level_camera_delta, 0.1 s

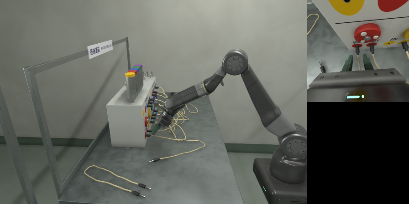R -24 595 1091, -60 80 9, 13 -1 99, 30. Base. Camera 686, -2 36 93, 100 5 0

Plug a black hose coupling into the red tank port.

R538472488499497493500 B500500500
